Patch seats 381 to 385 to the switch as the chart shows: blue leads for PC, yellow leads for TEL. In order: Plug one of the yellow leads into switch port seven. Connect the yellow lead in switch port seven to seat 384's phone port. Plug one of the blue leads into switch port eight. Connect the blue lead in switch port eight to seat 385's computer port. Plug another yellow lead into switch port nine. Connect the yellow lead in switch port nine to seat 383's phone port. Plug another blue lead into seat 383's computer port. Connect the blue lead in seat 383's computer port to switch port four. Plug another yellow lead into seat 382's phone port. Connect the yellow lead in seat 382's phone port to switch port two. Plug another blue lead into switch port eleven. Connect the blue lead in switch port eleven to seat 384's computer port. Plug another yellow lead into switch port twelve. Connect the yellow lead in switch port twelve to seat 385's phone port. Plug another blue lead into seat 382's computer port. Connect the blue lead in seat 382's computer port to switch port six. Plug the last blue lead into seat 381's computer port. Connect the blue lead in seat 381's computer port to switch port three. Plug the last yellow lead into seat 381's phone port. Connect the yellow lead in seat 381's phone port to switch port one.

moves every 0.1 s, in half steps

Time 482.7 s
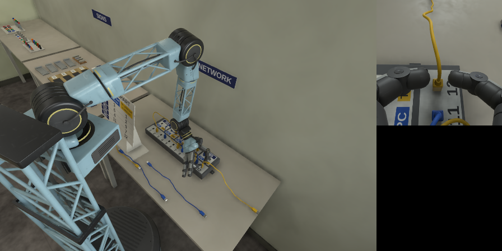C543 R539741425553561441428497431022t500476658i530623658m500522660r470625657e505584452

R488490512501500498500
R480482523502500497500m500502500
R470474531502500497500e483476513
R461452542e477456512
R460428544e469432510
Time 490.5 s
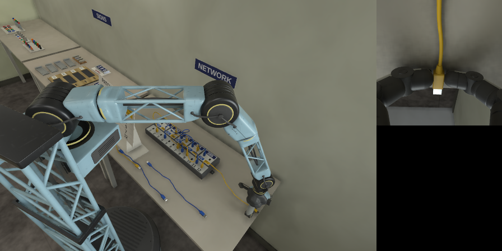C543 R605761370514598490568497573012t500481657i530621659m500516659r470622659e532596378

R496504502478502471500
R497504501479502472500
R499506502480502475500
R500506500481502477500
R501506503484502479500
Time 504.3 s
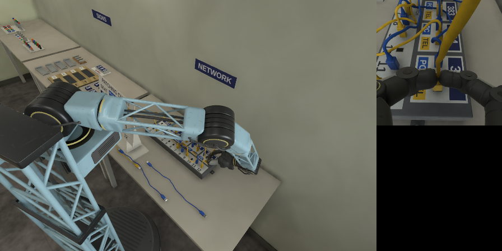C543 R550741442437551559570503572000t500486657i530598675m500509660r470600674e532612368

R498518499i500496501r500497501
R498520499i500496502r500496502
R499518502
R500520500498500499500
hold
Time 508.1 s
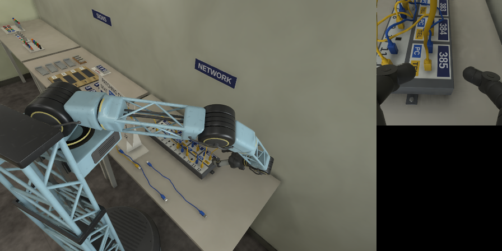C543 R564733437439554559570501572068t500454672i530624657m500545674r470625657e532611368

R544484472494500494500
R543486470494500494500
R540488468492500493500t500501499
R532490473494500494500t500500499
R523492481496500495500
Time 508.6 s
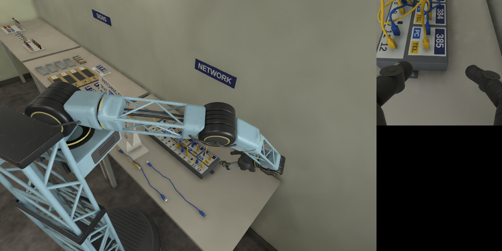C543 R575730429442560556570501572075t500450676i530624657m500548678r470625657e532609368

R511498490498500496500
R505498496
hold
hold
R490508485494500494500t500503496m500497497
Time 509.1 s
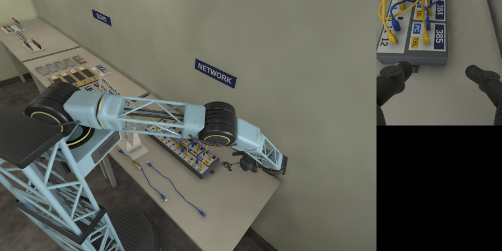C543 R576729427443561555570501572075t500450676i530624657m500548678r470625657e532609368

R479518465487500486500t500507491m500493492
R466524436481500477500t500510487m500490487
R455528418477500472500t500511485m500490485
R448524410475498471500t500511489m500490489
R445520408477496472500m500490495
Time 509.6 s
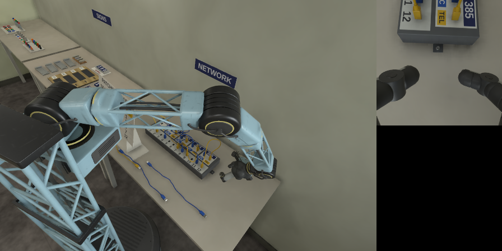C543 R567736410457579543570499572047t500464660i530624657m500534662r470625657e530589361

R442512408477496472500m500490498
R439510411477496475500t500502500m500495500
R437506410476498477500t500502501m500496500
R433504412476498477500t500505502
R430506413472498477500t500500501i500500501m500495499r500499501
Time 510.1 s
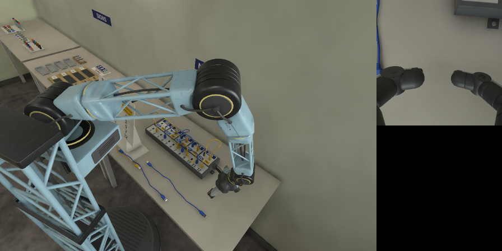C543 R551739386476594525568497573032t500470658i530624657m500525660r470625657e524568356

R430512417470500476500t500503498i500496504m500490496r500495504
R433524424468502475500t500502500i500501500m500499500r500500501
R440532428471504474500t500503499i500499501m500498499r500500501
R457540447477502480500t500502501i500501498m500505502r500503498
R473542468485500486500i500501499
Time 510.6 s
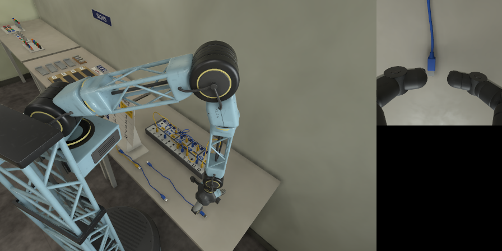C543 R535746366498600503569500572025t500473657i530622659m500521659r470625657e523561364

R488530488491500492500i500504496
R497512498i500503497
Ri500504496
hold
R502504501
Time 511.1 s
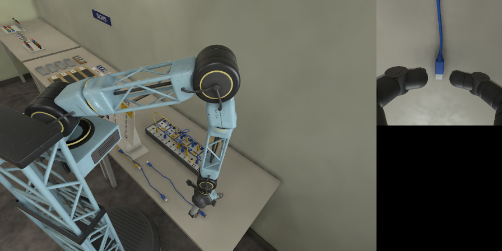C543 R534749365501600499569500572027t500473658i530621660m500524660r470625657e525565368

R503518502
R504532500
R505546499
R505550496
R502538497
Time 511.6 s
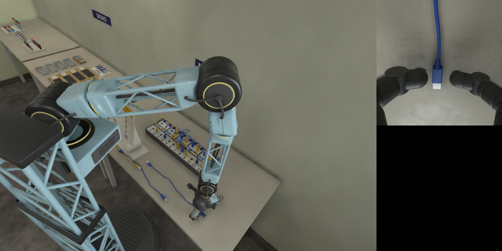C543 R535758364501600499569501572027t500473658i530621660m500524660r470625657e528573368

R501522498500500500500
hold
Ri500506494
R500506500
Ri500507494m500501501
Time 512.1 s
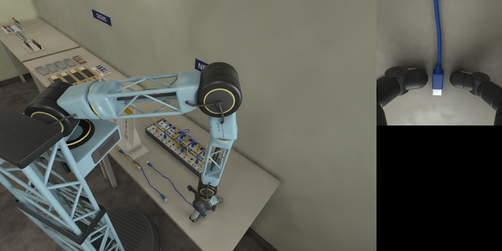C543 R536761364501600499569500572027t500474657i530623659m500524659r470625657e528576367

R500504500t500501501i500503497m500499501
Rt500505501i500501499m500496501
R500502500
Rm500496501
Rt500503501m500496501
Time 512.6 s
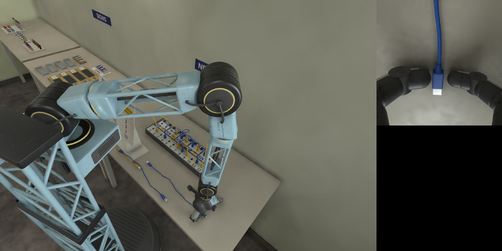C543 R536761364501600498569501572019t500478658i530625656m500520659r470625657e528576367

Rt500503500m500496500
Rm500496500
Rt500503500m500495500
R499502502t500503500
Rt500499500i500498501m500501500r500499501
Ri500497503m500501500r500498501
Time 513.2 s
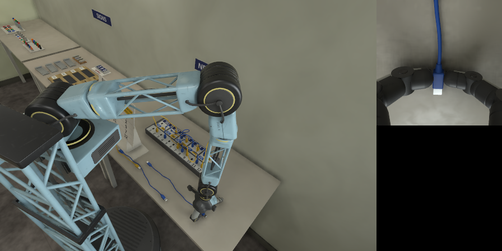C543 R536761364501600498569501572012t500480658i530624657m500515660r470625657e528576367

Ri500497503r500498502
R500502500495500493500
R500500500490500485500i500499501r500498502
R499500502482500476500t500500501r500499501
R499502502477500468500e504520604
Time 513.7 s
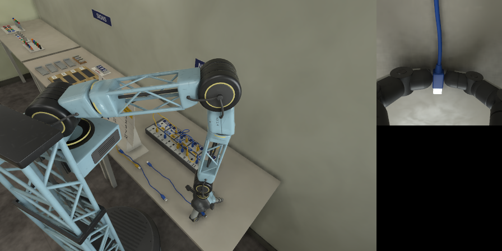C543 R536761364510599492569498572013t500480657i530623659m500516659r470622659e529576376

R497502501476500463500m500499500
R497504501474502462500
R497504501470502460500
R499504502470502460500
R500506500475502464500
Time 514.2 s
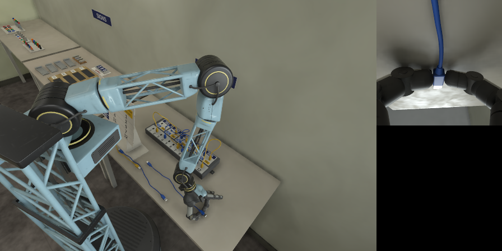C543 R536760364542586470568491572012t500481656i530623658m500516660r470623659e528588405

R503506499479504472500
R503506499487502483500
R503506499
hold
hold
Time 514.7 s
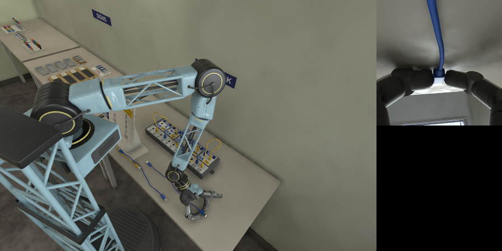C543 R536760363552577463568489572012t500481656i530624658m500516660r470623659e525597417

R503508499t500502500i500498502m500493497r500499501
R503512499t500507498i500495504m500485492r500496503
Rt500512494i500492507m500477486r500493505
Rt500513494i500491508m500477485r500492507
Rt500514494i500493506m500477486r500492506
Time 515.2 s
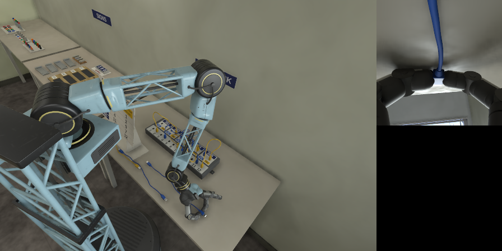C543 R536760363552577463568489572009t500482655i530623658m500514658r470616664e526597417

Ri500490508r500492505
Ri500489509r500492505
Ri500488509r500492505
R502510497i500488509r500492505
Ri500490508r500492505
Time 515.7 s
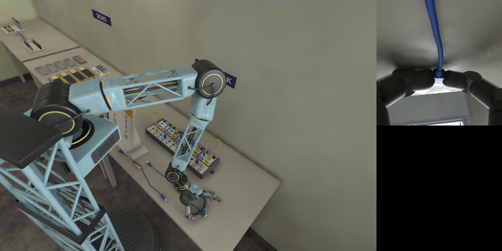C543 R537760364553577464568487573008t500482655i530620661m500514659r470604672e526597416

R502506497i500492506r500494503
R502486497
R505460499494504503500
R517444510493518508500i500492506r500497501e477426535
R528444528497534512500i500492505
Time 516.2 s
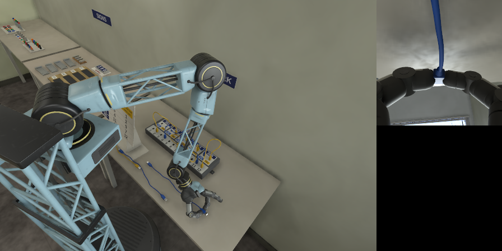C543 R538753363549577460571490569008t500483656i530612667m500514659r470598675e524589419

R533454559506538517500i500492505r500497501
R531462585517534519500
R527458601523518520500i500494503
R521450603525502521500e457416526
R515440597525484521500i500495503e462410501
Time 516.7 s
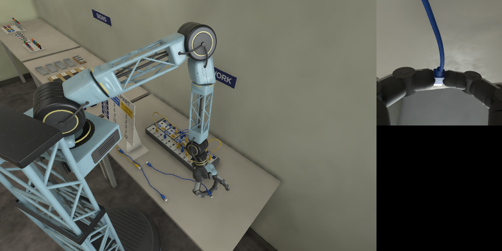C543 R545742384527589463585496552008t500483656i530602673m500514659r470595676e513567431

R510430587524472523500i500495503e466408483
R496420570521460524500e465402468
R483414553518452524500i500498501
R466414531513450526500
R455416518510450527500
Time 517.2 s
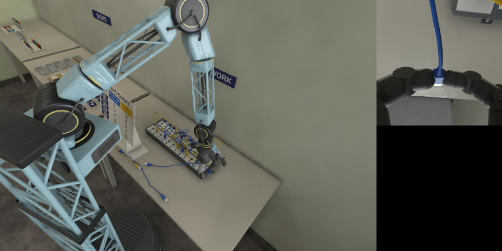C543 R542721402516598486562501579008t500483656i530598676m500514659r470595676e503542424

R444418513507450527500e449422480
R434420517505456526500e443428495
R428426537507466523500e440436504
R429436554509478519500e440444507
R434448570510490518500e444454513
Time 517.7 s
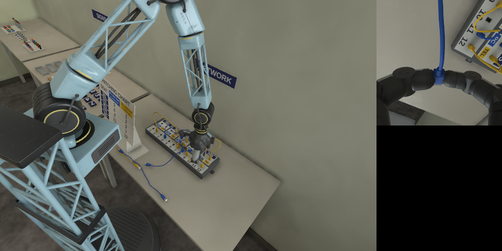C543 R525702410499600496530504595008t500483656i530598676m500514659r470595676e488523422

R436456581512498516500e448462514
R439462589511502513500
R442466591512506512500
R444468592513512510500
R446472593513514510500
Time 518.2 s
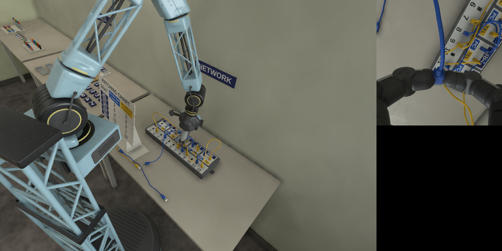C543 R510692433489599506533498594008t500483656i530598676m500514659r470595676e475515425

R442474596513514510500
R442474596512516512500e467484513
R442474591510518511500
R440476590510518511500
R439476589512518512500
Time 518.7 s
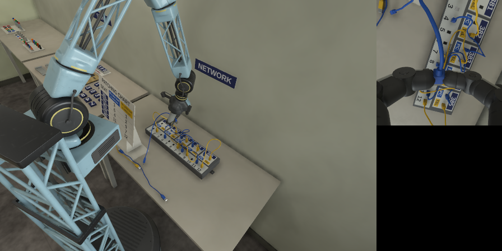C543 R494685458483597517548493588008t500483656i530598676m500514659r470595676e466511429

R439474589512520512500
R435474587511520513500
R431474587510520515500
R430474584510522515500e473490510
R429472581508522514500
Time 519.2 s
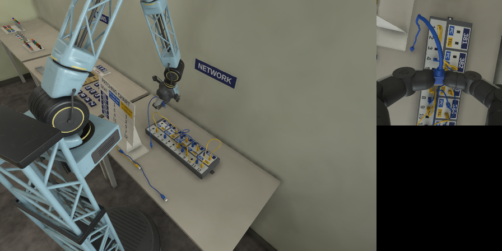C543 R477678482476593529564492577008t500483656i530598675m500514659r470595676e458508431

R429472579507522516500
R427472578508522518500
R424470574508522518500
R420470569505524519500
R417468567504524521500
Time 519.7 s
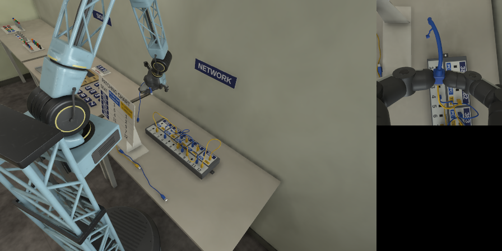C543 R457671502470587539579500561008t500483656i530598675m500514659r470595676e451505433

R415468566504522521500
R413468562503522523500
R417470556503522523500
R448480534504514514500
R483492513
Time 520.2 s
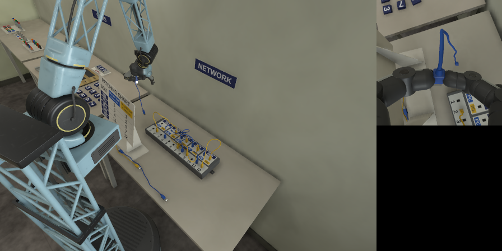C543 R436663517464581547588513545008t500483656i530598676m500514659r470595676e446504435

hold
R503500499
hold
hold
R463486520500508512500
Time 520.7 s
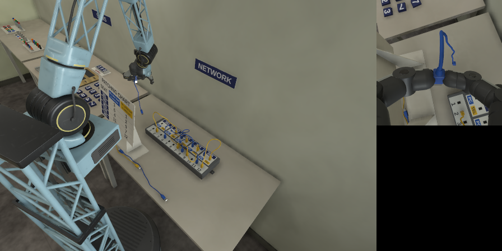C543 R436663517463580547588513546008t500483656i530598676m500514659r470595676e446504434

R425472542499518522500
R404466553497522526500
R404466550497522526500
R404464546497522529500
R406464542499520530500
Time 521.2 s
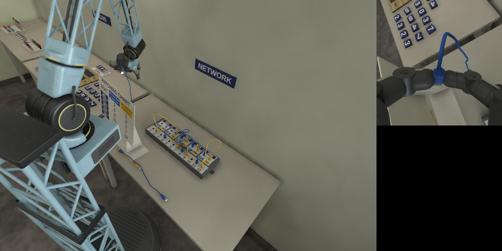C543 R413655530456573553590534528008t500483656i530598675m500514659r470595676e440503437

R403464543498520531500
R403464543497520533500
R406464550497520537500
R422468559498518538500
R470488571506514534500
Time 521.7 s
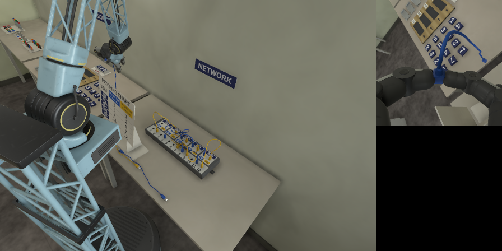C543 R389645543446559559578561511008t500483656i530598675m500514659r470595676e437506442

R525510577514508524500
R573532561517502510500
R595542539520498498500
R604548521519496491500
R603552509517494487500
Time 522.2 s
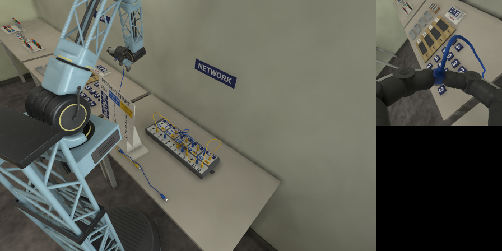C543 R404652557442546567574564519008t500483656i530598675m500514659r470595676e450519454

R604556500515494486500
R602556492515492483500
R601556485513492482500
R598558479513492482500e544540512
R594560474512492484500
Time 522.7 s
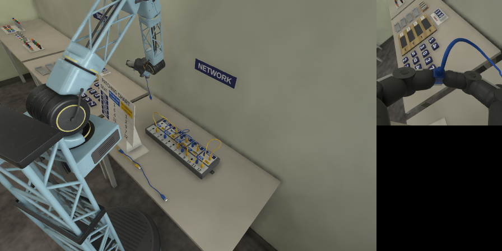C543 R431667554444546569581549532008t500483656i530598675m500514659r470595676e463530457

R590562469510490483500
R588562464510490483500
R587560458510490483500
R583562453509488484500
R580562450509488484500
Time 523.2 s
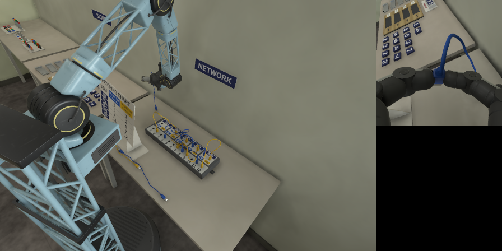C543 R454684544444548568583533545008t500483656i530598675m500514659r470595676e477542458

R574564444507488483500
R573564438507488483500e542546495
R568564435508486486500e543550493
R566564434507486488500e545552490
R564564431505488487500e545550487
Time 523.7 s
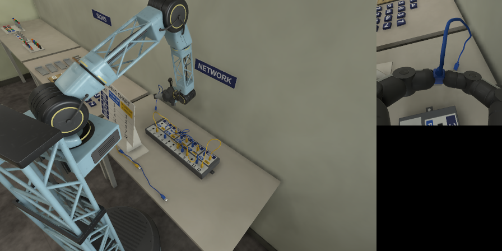C543 R473701528443550565580519557008t500483656i530598675m500514659r470595676e489556456

R558564428505488487500e543550486
R553564422505486487500e542552483
R548566422506486490500e544556480
R544568421505486491500e542558480
R539572425505486491500e537560484
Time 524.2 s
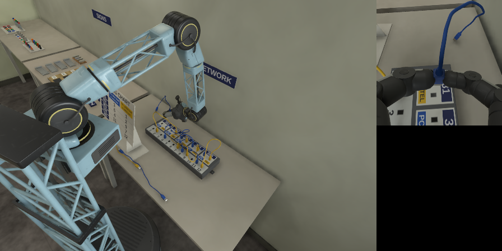C543 R486718507440552561574507567008t500483656i530598675m500514659r470595676e501570451

R526586448502490492500t500515493i500499500m500475485
R512596472
R502590489
R499570497500500500500t500515492i500498501
R497538501
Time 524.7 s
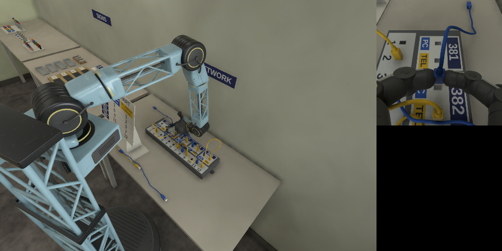C543 R490740500439553558571504571008t500483657i530597676m500514660r470595676e508590449

R499514502
hold
hold
hold
R497504501501500494500e493494508
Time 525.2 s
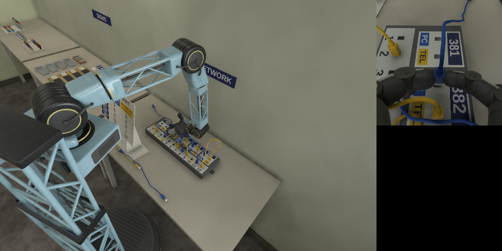C543 R490742500439554558571504571008t500483657i530595677m500514660r470595676e508591450

R496508500500502488500
R495508501
R497508501
R499510502
R496510502
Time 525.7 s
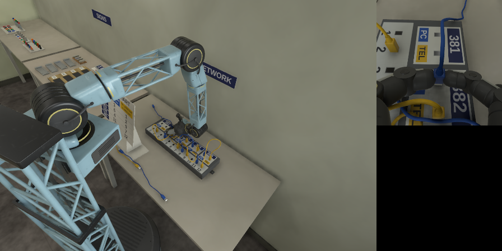C543 R490744500442557558571501570008t500483657i530595677m500514660r470595676e507591451

R496510502
R496508502
R497506501
hold
hold
hold
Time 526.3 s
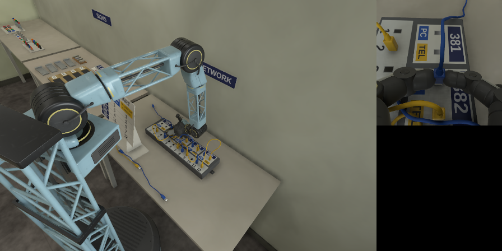C543 R489745500442558558571501570008t500483657i530595677m500514660r470595676e506592452

R499508502
R498514503
R498518503
R496518502
R496522502
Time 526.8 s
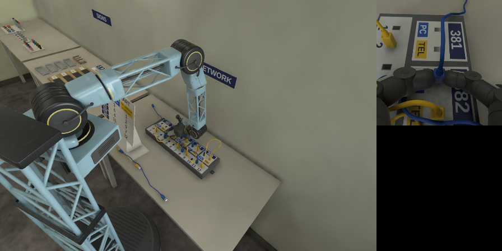C543 R489747500442558557571501570008t500483657i530595677m500514660r470595676e507594452

R495522504
R494518506
hold
hold
R495512504
